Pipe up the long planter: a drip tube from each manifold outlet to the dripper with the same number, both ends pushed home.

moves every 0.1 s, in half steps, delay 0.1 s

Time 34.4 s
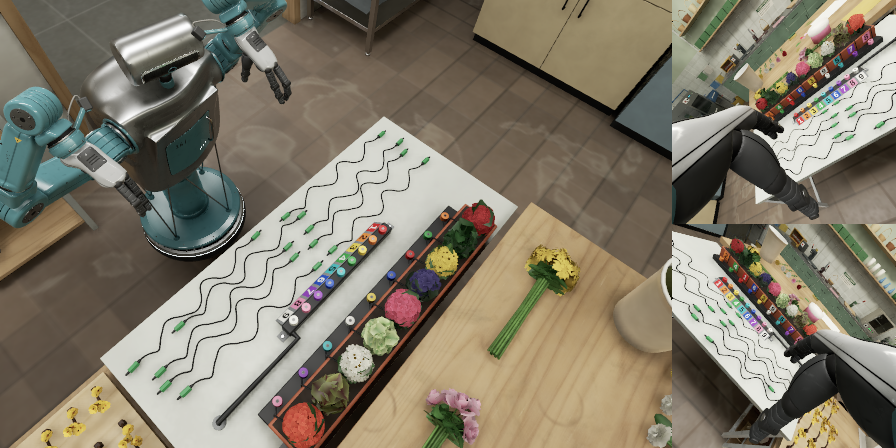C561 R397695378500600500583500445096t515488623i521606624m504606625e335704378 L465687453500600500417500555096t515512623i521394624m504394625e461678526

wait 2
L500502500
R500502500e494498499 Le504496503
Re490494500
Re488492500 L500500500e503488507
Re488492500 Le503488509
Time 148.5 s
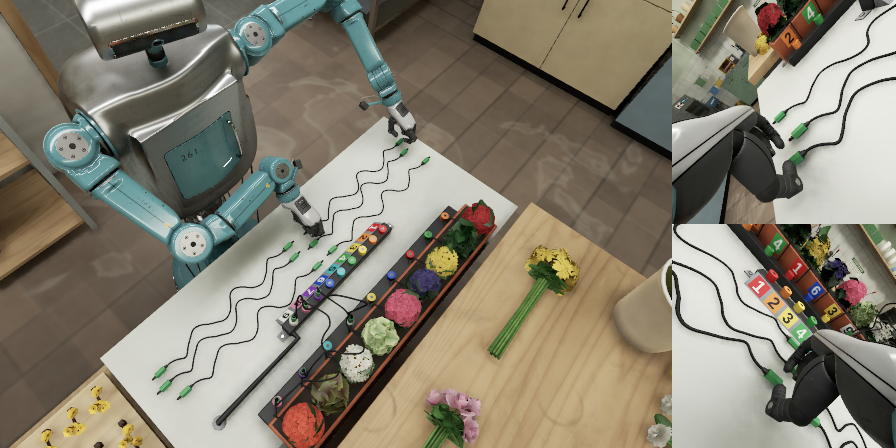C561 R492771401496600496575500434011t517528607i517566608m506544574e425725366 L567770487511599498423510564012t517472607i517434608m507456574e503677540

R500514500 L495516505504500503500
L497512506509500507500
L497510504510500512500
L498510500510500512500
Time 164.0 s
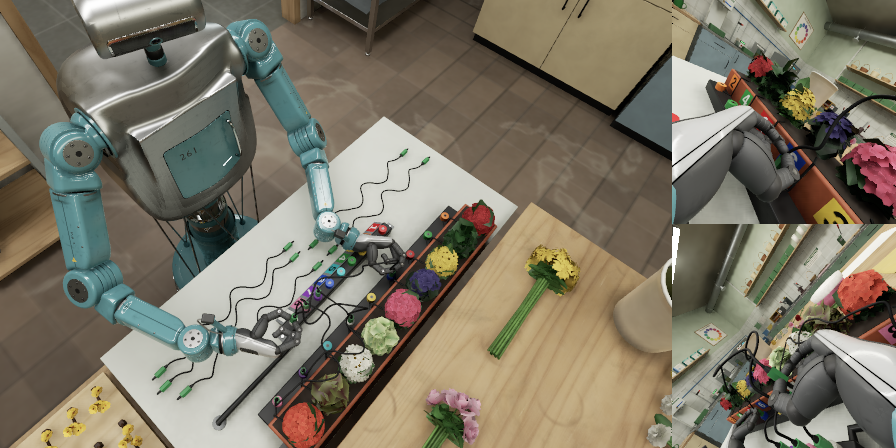C561 R489733324573497568568505427001t519535606i518557609m506545563e374734343 L552756362546521414412502453000t519464606i520447607m506455563e492739459

L498500500
L500492500
L502492502
Lt503478485i505521483m500499499
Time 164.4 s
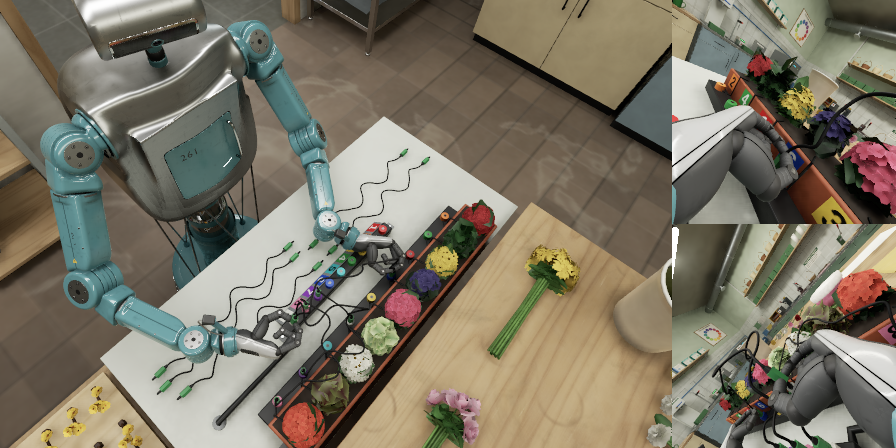C561 R489733323574497568568506427001t519535606i518557609m506545563e374734343 L552755361546523414412501453000t518462605i519448608m506455563e492739460

Lt504476483i506523481
hold
Lt504475482
Li506523480
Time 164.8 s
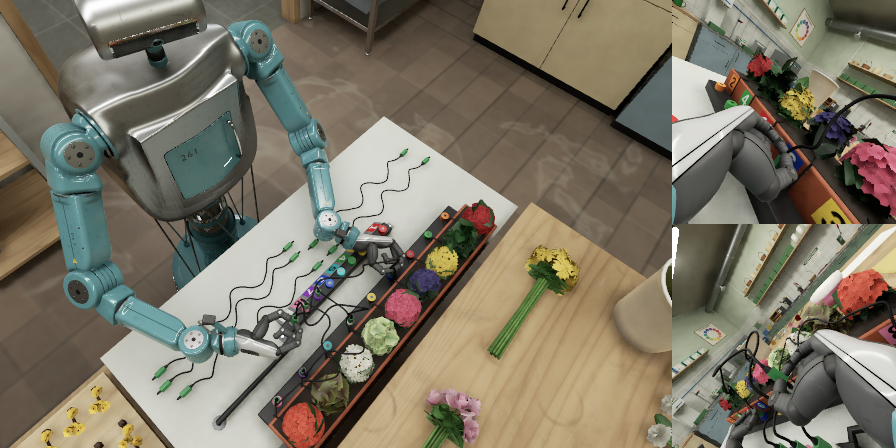C561 R489733323573497568568506427001t519535606i518557609m506545563e374733343 L552755361546522414412500453000t518462606i519448608m506455562e492739460

hold
hold
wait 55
R503498521501500496500 L500496500
R505496543501500492500 L498498500t503481487i504517486m500500502
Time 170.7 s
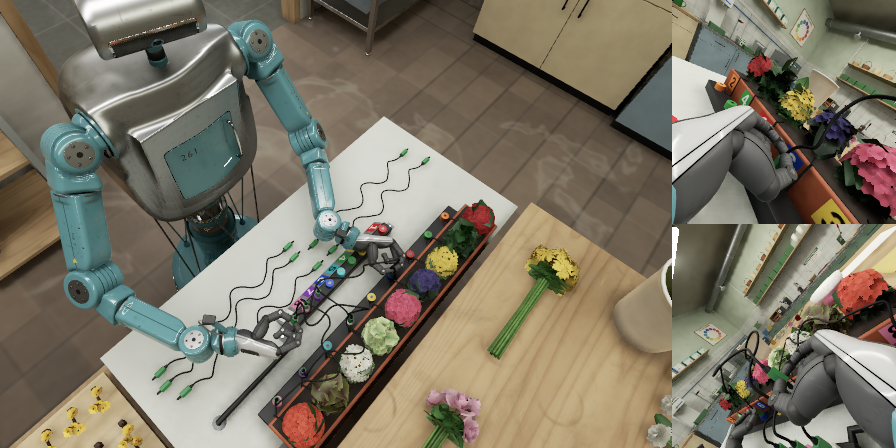C561 R489733323573497568568506427001t519535606i518557609m506545563e374733343 L552755361546522414412500453000t518462606i519448608m506455562e492739460

R508494566502500490500 Lt501495496i501501495m500501507
R510494580502500488500 L498494502t500508501i499488499m500501507
R510494591502500486500 L495478507t500511502i498486500m500501508
R512492595504500486500 L492458515t500513503i498486501m500501505
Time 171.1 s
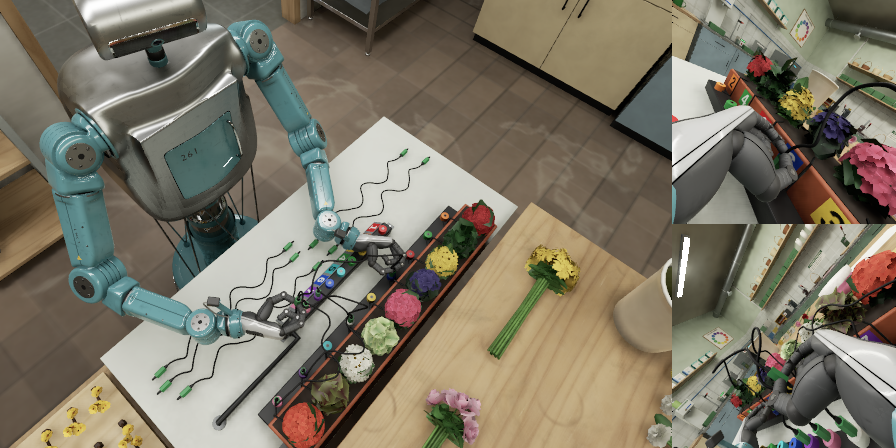C561 R491732336573491568568502427001t519535606i518557609m506545563e373739349 L552755361546522414412501453000t517463605i519445606m506456568e491739460

R512492593504500486500 L486436524t500506501i499494501m500501504
R511492587502498486500 L481418531502502500500t500501499i500499500m500500503e520500540
R509494570502500490500 L467420543508510501500
R508496554501500492500 L452432551516518502500i500501500
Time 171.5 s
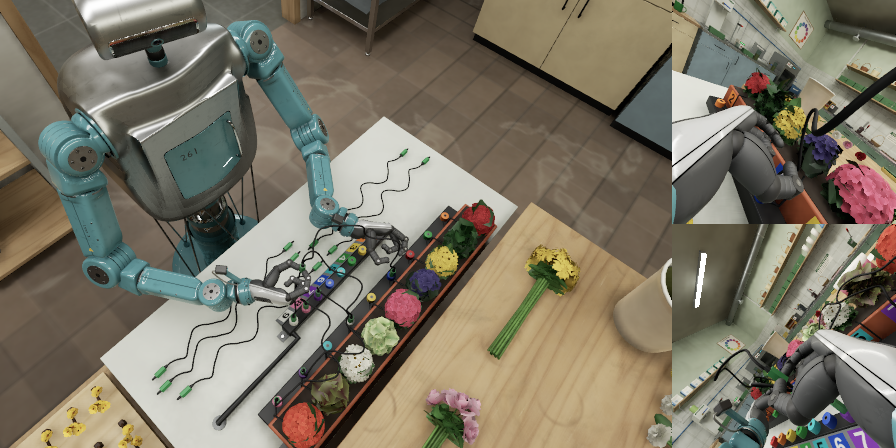C561 R493730355572482567568496427001t519535606i518557609m506545563e374746362 L549741366545523414411501454014t517473607i517433608m506457574e494740466

R504498529 L439448551522526503500e528490569
L435458543526530502500e533482562
L431464530526530502500e532480541
L430464520526530504500e529478521
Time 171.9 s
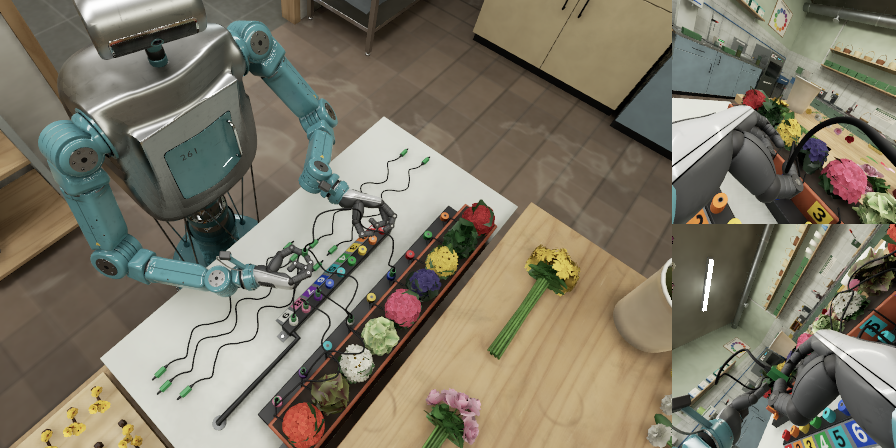C561 R494730363571479567568494427001t519535606i518557609m506545563e375748367 L536730377530536412405505470013t517473606i517433608m506456574e500738480

L427466511528530504500e526476502
Re497496493 L425466501528530504500e525476484
L423464490526530504500e524478461
L422464482526530504500e519476442
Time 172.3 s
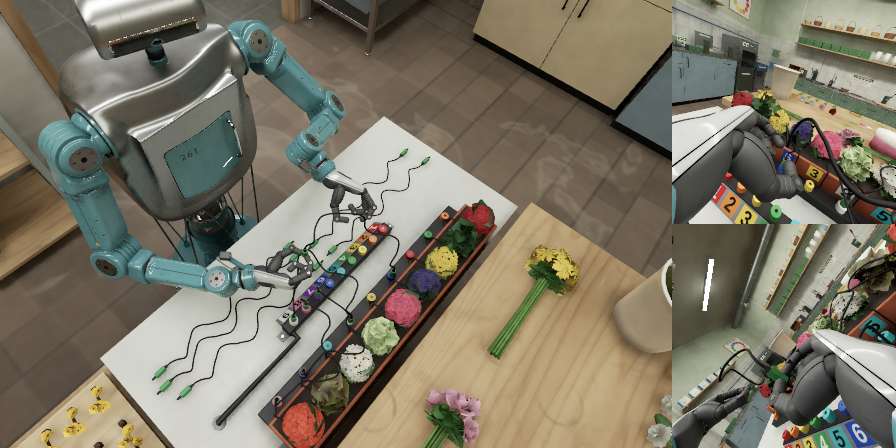C561 R494730363571479567568494427001t519535606i518557609m506545563e375748367 L520723380510554416401506492013t517473606i517433608m506456575e505733481

L421464474526530504500e513474427
L422470468526530504500e507472418
L431490459522524503500e495480424
R500500500 L445510451516518502500e487490437
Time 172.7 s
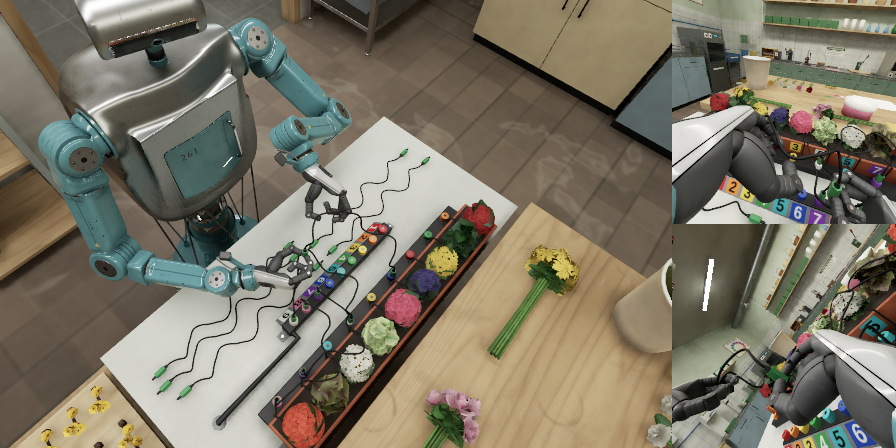C561 R494730362571479567568494427001t519535606i518557609m506545563e375748366 L502717375491569428401503515013t517473606i517433608m506456575e508728466

L464524456510510502500
L483528467
L495518483
hold
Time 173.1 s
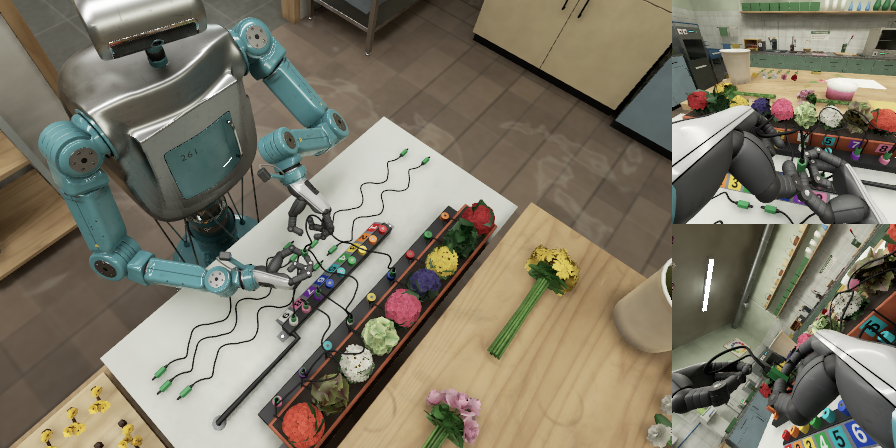C561 R494730362571479567568495427001t519535606i518557609m506545563e375748366 L494721366485574435403500523013t517473606i517433608m506456575e505727456

hold
hold
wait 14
L499508494
L498514488
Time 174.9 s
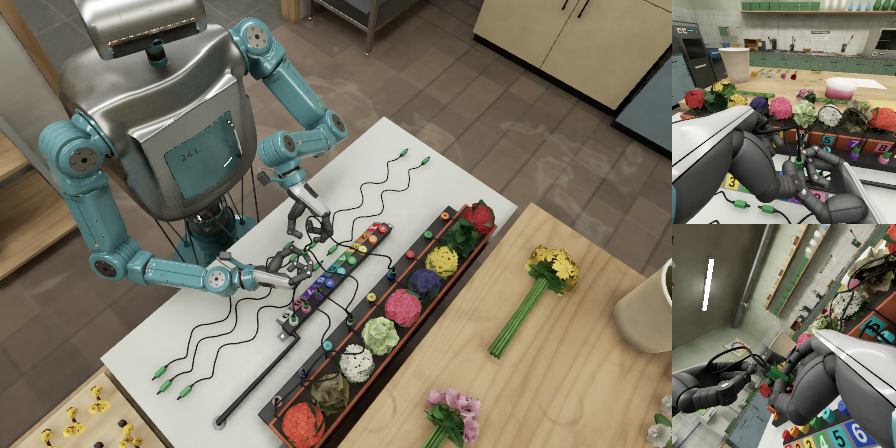C561 R494730362571479567568495427000t519535606i518557609m506545563e375748366 L494721366485574435403500523013t517473606i517433608m506456575e505727456

L497516483
L497516483
L496516485
L498516488
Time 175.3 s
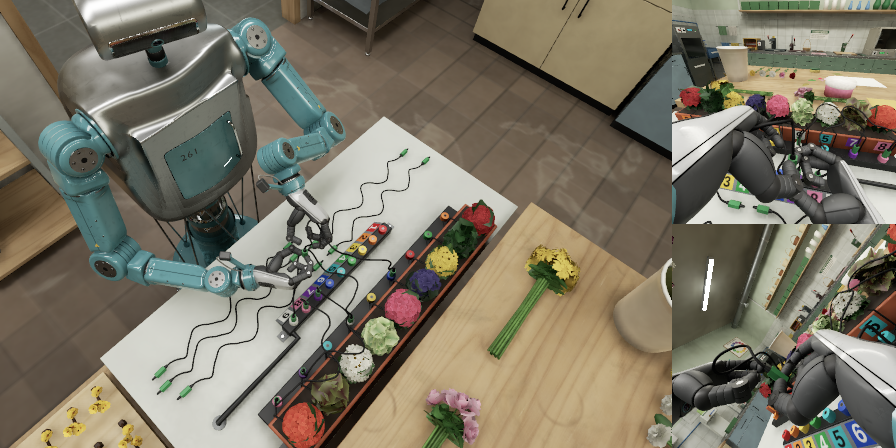C561 R494730362571479567568495427000t519535606i518557609m506545563e375748366 L493724363485574435403500523013t517473606i517433608m506456575e503728455

L498514490
L498512490
hold
hold
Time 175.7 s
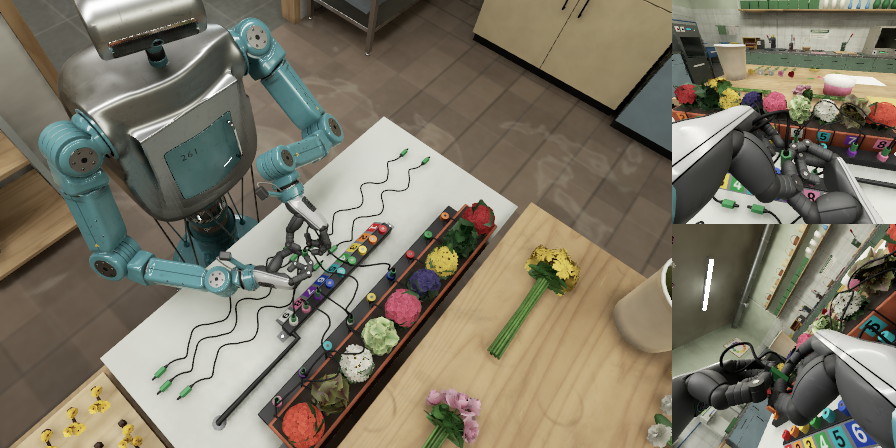C561 R494730362571479567568495427000t519535606i518557609m506545563e375748366 L493728360485574435403500523013t517473606i517433608m506456575e502729455

L500500500
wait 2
Lt500497500i500504500
Lt500496500i500505500
Lt500496500
Lt500497500i501505500
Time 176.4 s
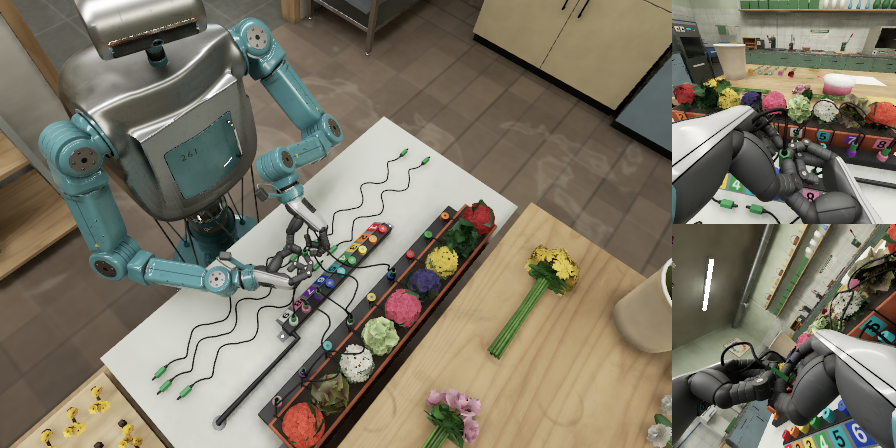C561 R494730362571479567568495427000t519535606i518557609m506545563e375748366 L493728360485574435403500523008t518470606i518437608m506456575e502729455

Lt500498500i501505500
Lt500498500i501505500
Lt500500501i500505500
Lt500500499i500501499
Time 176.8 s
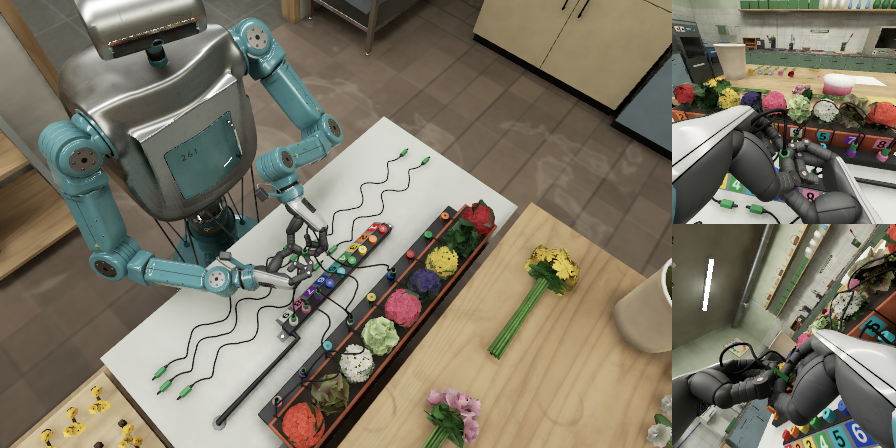C561 R494730362571479567568495427000t519535606i518557609m506545563e375748366 L493728360485574435403500523003t517468607i519442608m506456575e502729455

Lt501493496i501507496m500500498
L500500500500502502500t502485492i503513492m500500497
Lt502483491i503516490m500500497
L500500500500500500500m500500497
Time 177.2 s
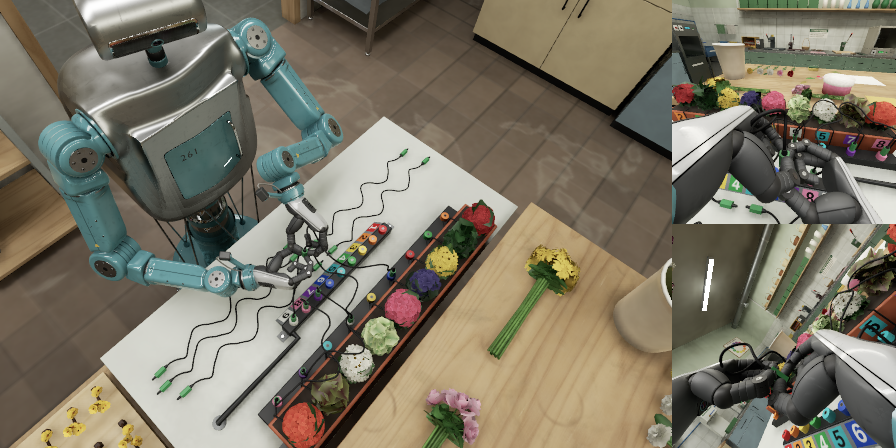C561 R494730362571479567568495427000t519535606i518557609m506545563e375748366 L493728360484574435403500524002t518467606i518443608m506456572e502729455

Lt502483491m500500497
Li503517490m500500497
Lm500500497
Rt501517490
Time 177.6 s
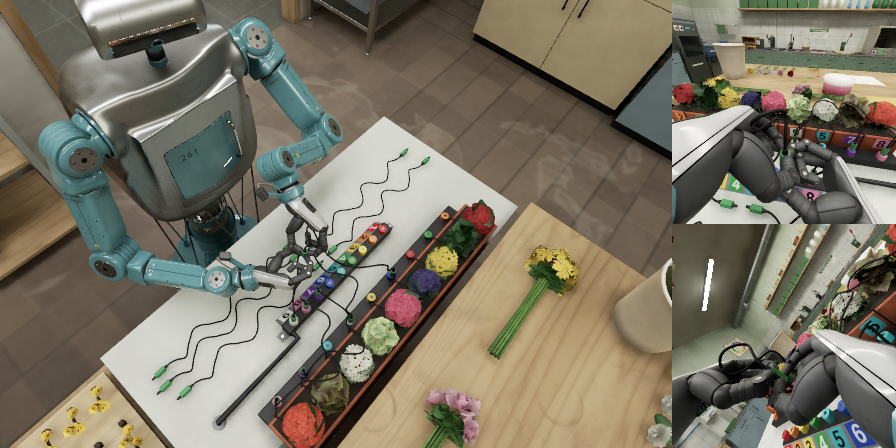C561 R494730362571479567568495427000t519535606i518557609m506545563e375748366 L493728360484574435403500523002t518466607i519443608m506456569e502729455

Rt500510494i502491493m500500504 Lt502482490i504517489m500500497
Rt499500500i500502498m500500507
Rt498493501i499508499m500501508 Lm500500497
Rt498492502i499509500m500499508
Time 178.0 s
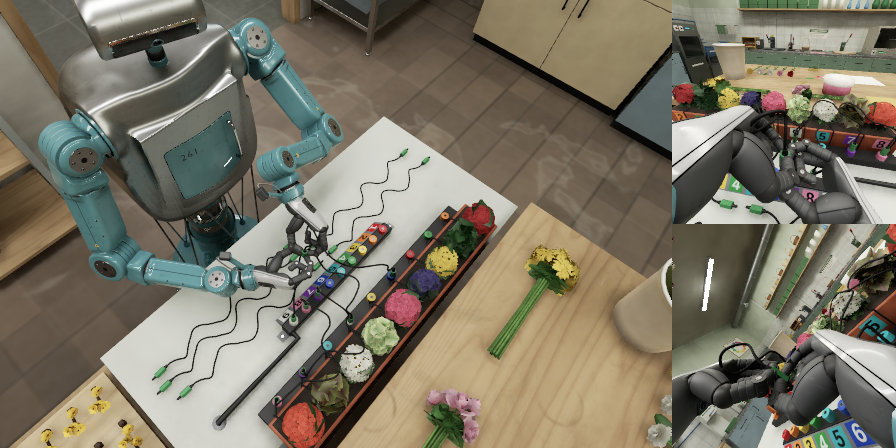C561 R494730362571479567568495427001t519535606i518558607m506544567e375748366 L493728360484574435403500523002t517466607i518443609m507456566e502729455

Rt499492501i499508500m500498505
Rt500497499i500503500m500499503 Li504518488m500499498
Rt500500499
R496502497i500499500
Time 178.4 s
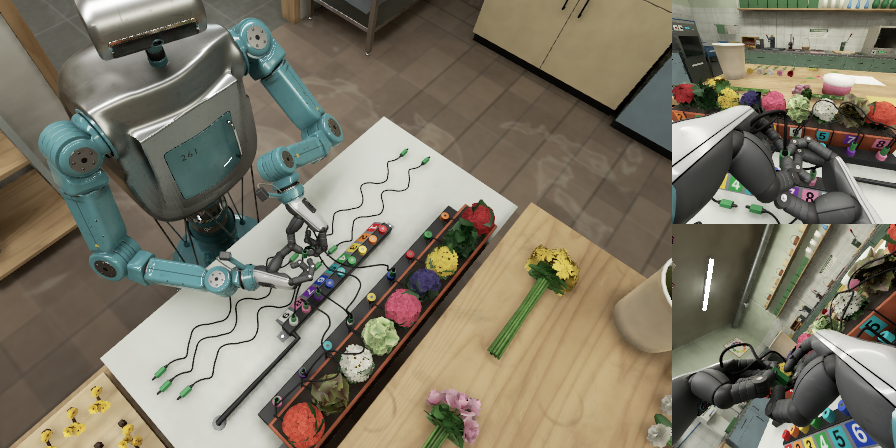C561 R494730362571479567568495427013t517527607i517567607m507543574e375748366 L493728360484574435403500523002t517466607i518443609m507456563e502729455

R484508485
R470516471
R453522452
R447524435497502504500 L502502498500498500500
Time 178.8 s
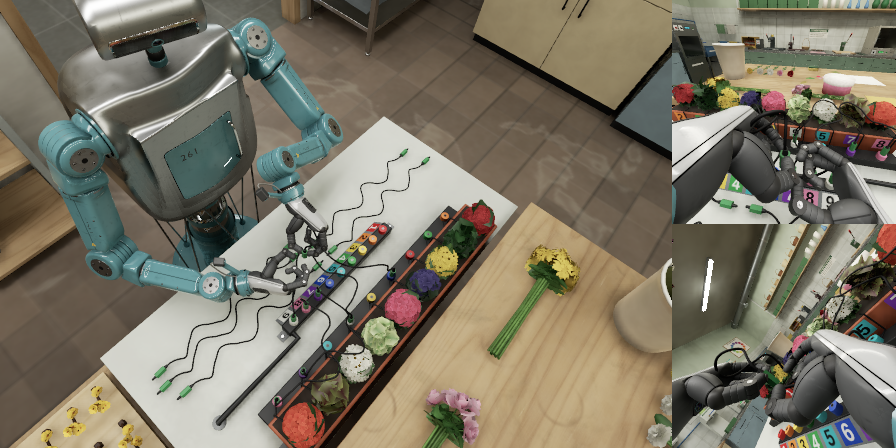C561 R490732358571479567568495427012t517528607i517566607m507543574e372748367 L493728360484574435403500523002t517466607i518443609m507455563e502729455

R458516417495504509500 L512508498500492500500
R477508403489506517500 L527518496500484500500
R492496398484506522500 L546528491500476500500e496502497
R501490399480508525500 L554538488498470500500e493504495
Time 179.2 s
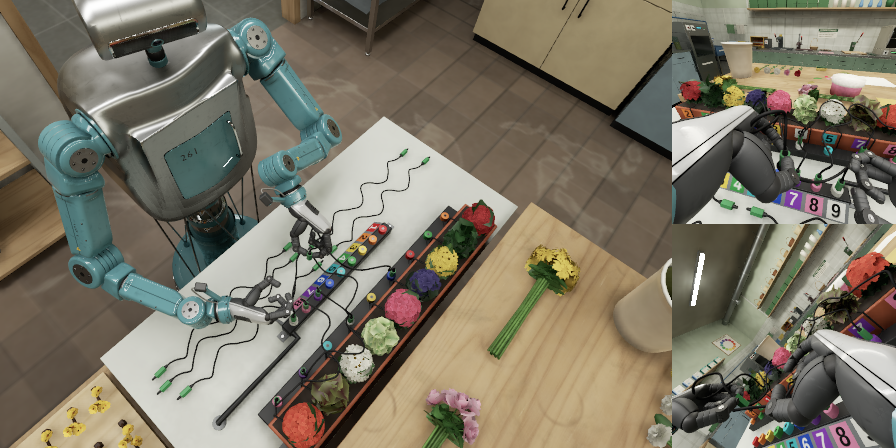C561 R482735340574490566566496425012t517528607i517566607m507543574e366745360 L497730359489574434401500515002t517466607i518443609m507455563e501730455

R504488408480510527500 L552552488498472498500e488510498
R502488419479510529500 L542564490500478498500e484514502
R502486436479510531500 L528568492500486500500e485514508
R502488450479512529500 L515564494
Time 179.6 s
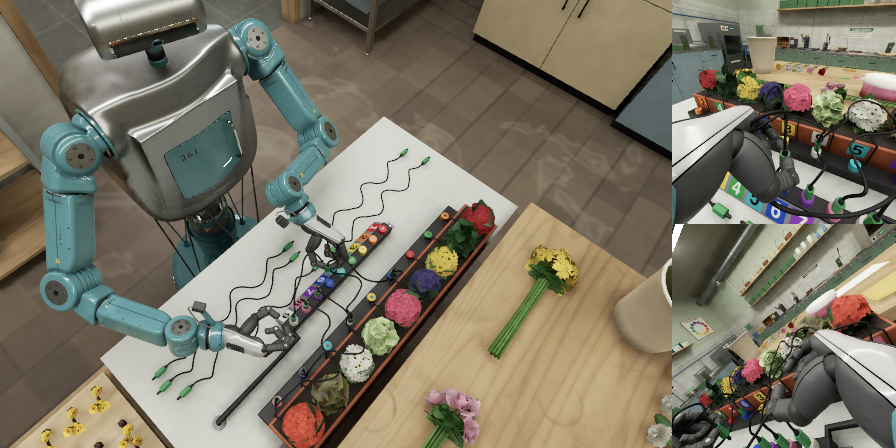C561 R483734321578515561562498421012t517528607i517566607m507543574e364730340 L507742356502574433400500497002t518466607i518443609m507455563e499732454

R499490467482510524500 L507550497500498500500
R497492483485506520500 L505536497
R497492493486506522500 L503526496
R500492502484508526500
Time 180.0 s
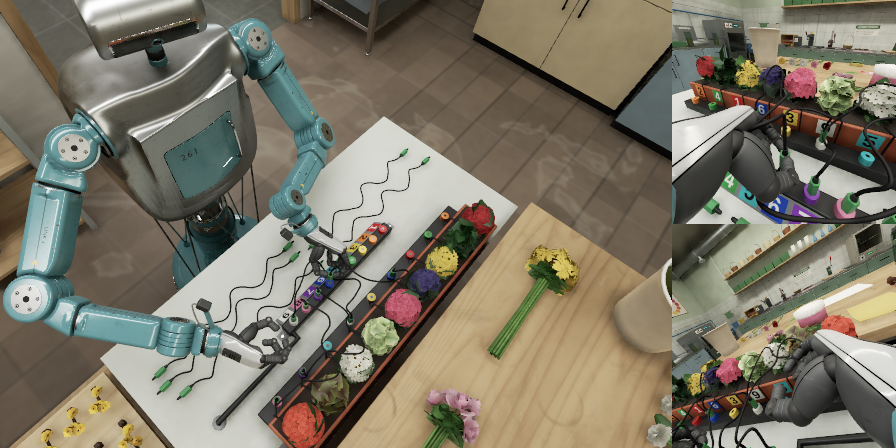C561 R483732315577536553557497418012t517528607i517566607m507543574e362710326 L509752355503574433400500495002t518466607i518443609m507455563e497734456

R501490508480510527500 L500504500
R499490520479512529500
R499490534479512529500e516504500
R499488548480510527500
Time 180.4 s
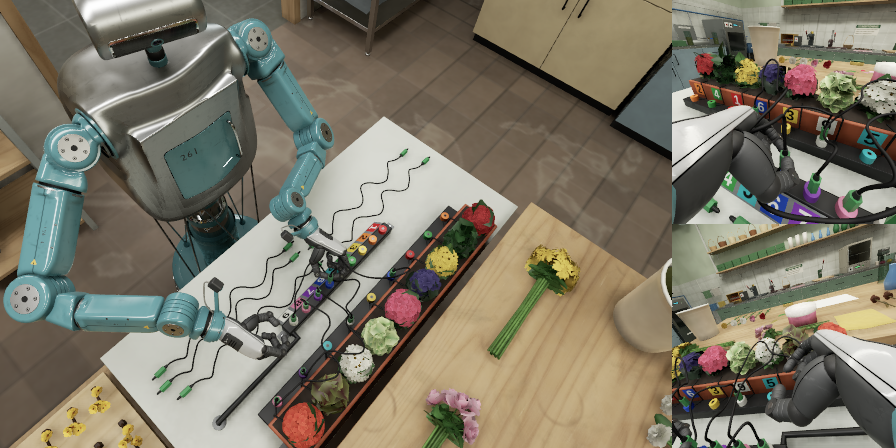C561 R482731317571558541552497414012t517528607i517566607m507543574e363710326 L509753355503574433400500495002t517466607i518443609m507455563e496735457

R499488557480510525500
R499492559482508524500
R499494548487506520500
R498498526492502511500
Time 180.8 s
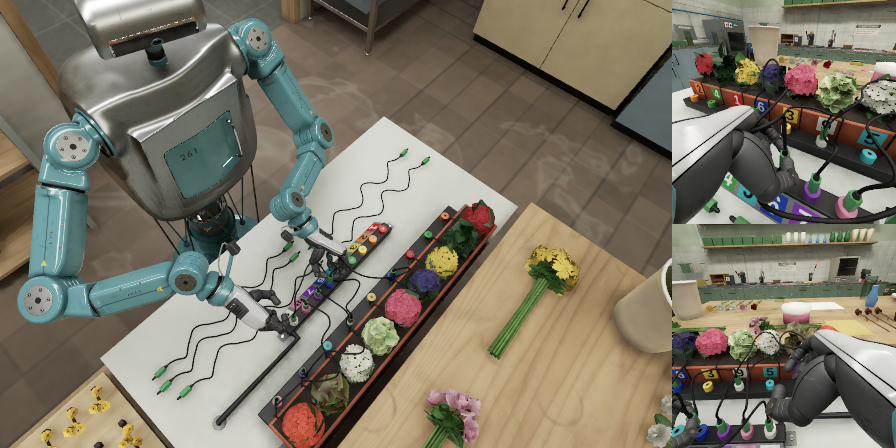C561 R482729328562574527546493412012t517528607i517566607m507543574e369711326 L509753355503574433400500495002t518466607i518443609m507455563e496735457

R499500508
hold
hold
L500504502498500498500t503479487i505520486
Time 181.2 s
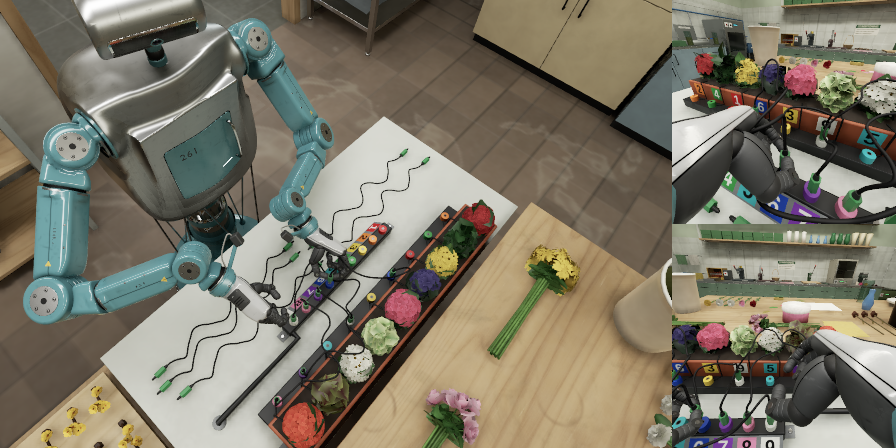C561 R481729330559577525546493412012t517528607i517566607m507543574e371711326 L509753355503574433400500495002t517466607i518443609m507455563e496735457

L500510502499500496500t503476485i505522483
L500514502499500496500t503476484i505523482
L500514500
L500514500
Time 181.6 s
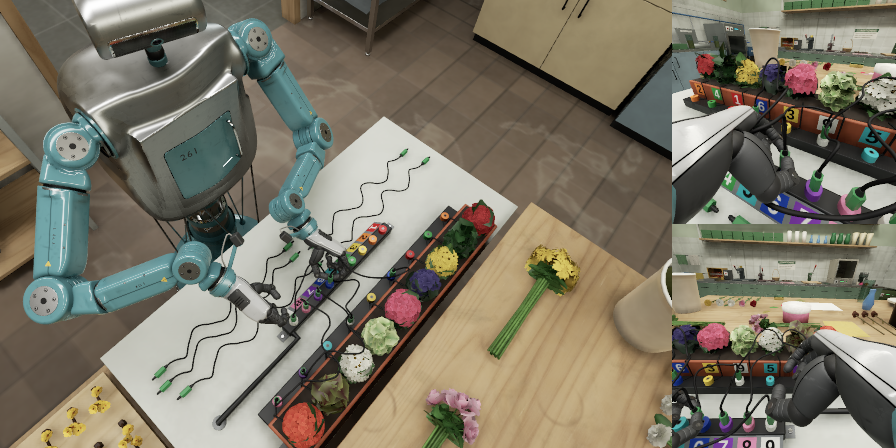C561 R481729330559576525546493412012t517528607i517566607m507543574e371711326 L509755356505573432400503495002t517466607i519443609m507455563e496735457

L500512500
L500514502502498500500
L500518502
L502520502
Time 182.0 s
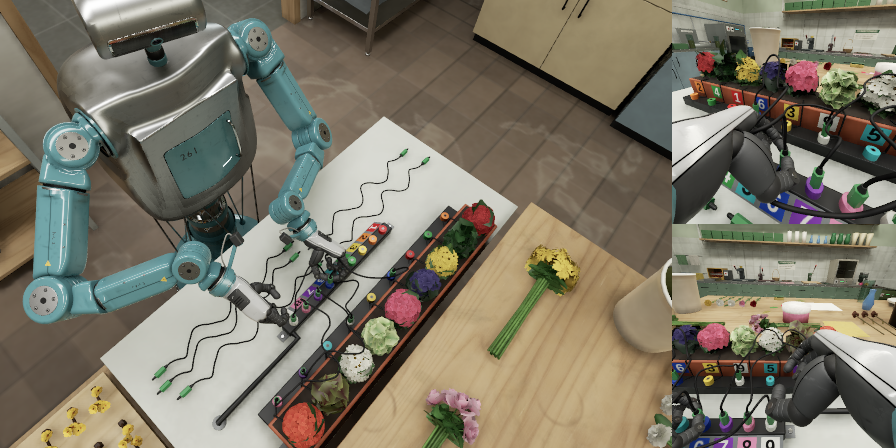C561 R481729331559576525546493412012t517528607i517566607m507543574e371711326 L509757356506573432400503495002t518466607i519443609m507455563e495736458

L502520502
hold
hold
L500510500t502478486i504521484m500500501
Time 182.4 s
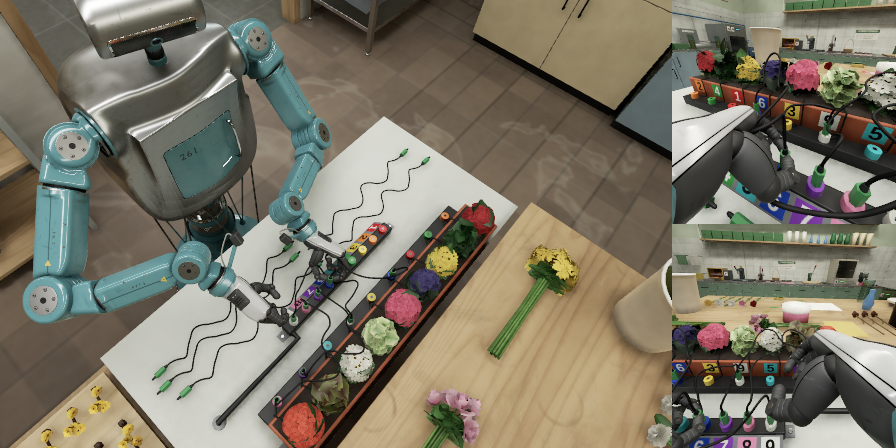C561 R481729331559576525546493412012t517528607i517566607m507543574e371711326 L509757356506573432400503495002t518466607i519443609m507455563e494736458

L500506500500500500500t501487493i502511492m500501505e506498501
L500504500t500499498i500498497m500502508
L502504500498500500500t499504500i499493499m500500506
L502498500492500501500i497492500m500500506
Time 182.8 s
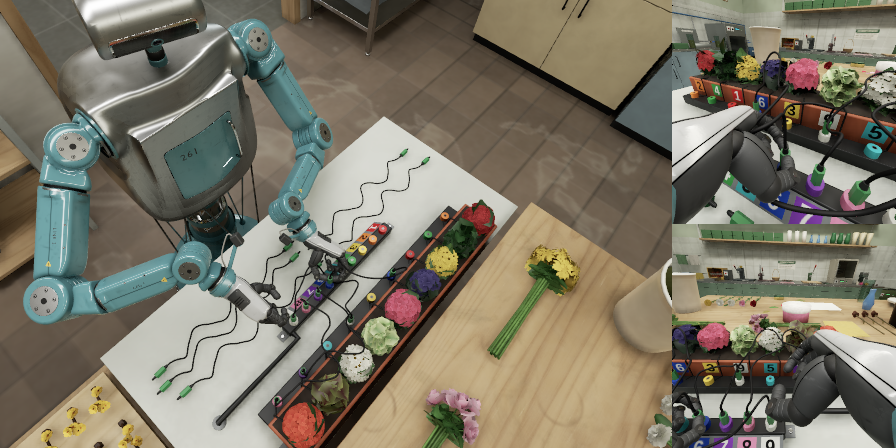C561 R481729330559576525546493412012t517528607i517566607m507543574e371711326 L509758356506573432400503495002t519466606i520442607m507457568e495736458

L500494502484500502500t499505501i498494500m500500505
L500492502480500501500t499502500i498498500
L500492500480500501500i500501500
L500492500482502501500t500499500
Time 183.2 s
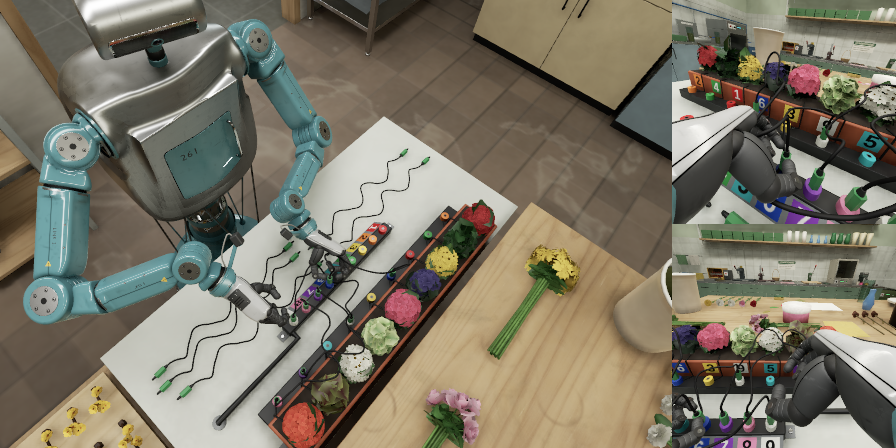C561 R481729330559576525546493412012t517528607i517566607m507543574e371711326 L509756356505564424400502494010t517471606i517435607m507457574e495738461

L500494500480502501500i500501500
L500494500480500501500
L500494500482500501500
L500496500488500500500
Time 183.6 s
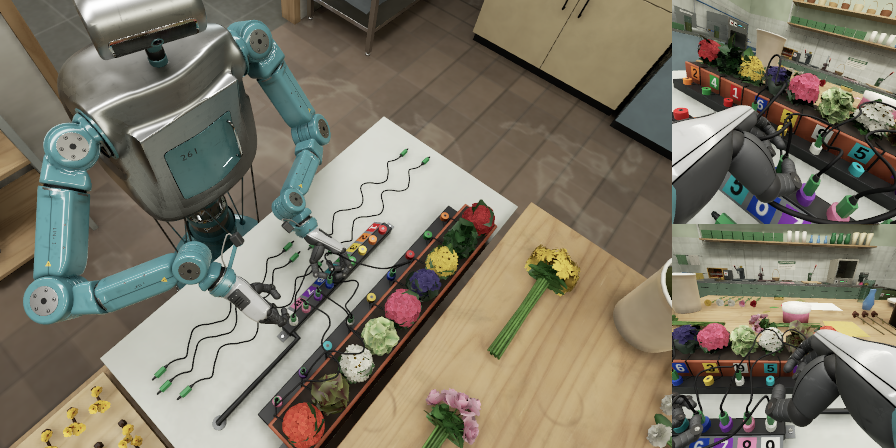C561 R481729330559576525546493412012t517528607i517566607m507543574e371711326 L509754355504553415400500495008t517470606i518436608m507457574e494740465

L500498500
hold
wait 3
L498502500t500496500i500505500
L496502501
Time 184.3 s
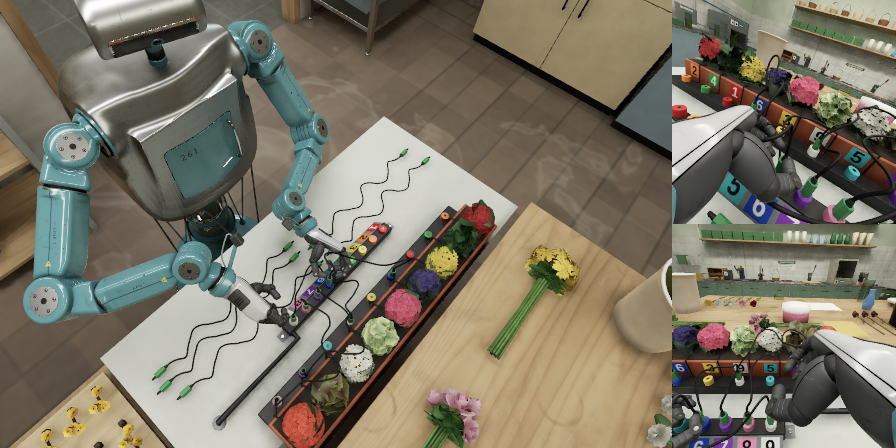C561 R481729330559576525546493412012t517528607i517566607m507543574e371711326 L509754355504550413400500495008t517470606i518436608m507457574e493740467

hold
Lt500498500i501505500
Lt500498500i500505500
Lt500498500i500505500
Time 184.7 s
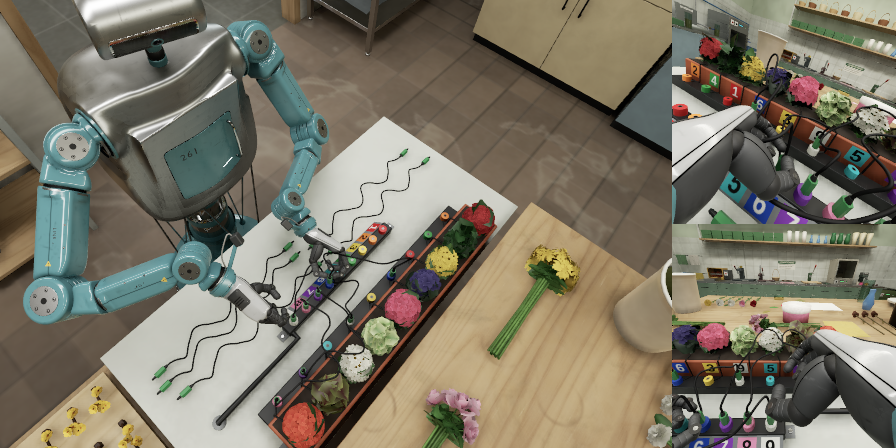C561 R481729330559576525546493412012t517528607i517566607m507543574e371711326 L509754356504550413400500495001t517466607i518442608m507457574e493740467

L502506498t500497500i500505500
L502512498i500503500
L502520500502500500500t500496497i501505497m500500499e504500503
L502530502t501485491i503514490m500500497
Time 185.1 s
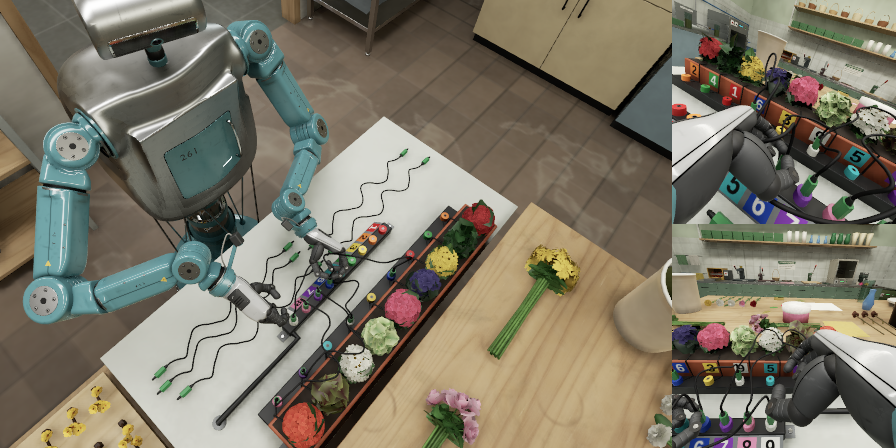C561 R481729331559576525546493412012t517528607i517566607m507543574e371711326 L509754355505549413400500495000t518465607i519445609m507457574e493740467

L501536504t503476483i505521483
L499540506t502474481i505523482m500500497
L499540506i505522484m500500497
L497540504m500500497
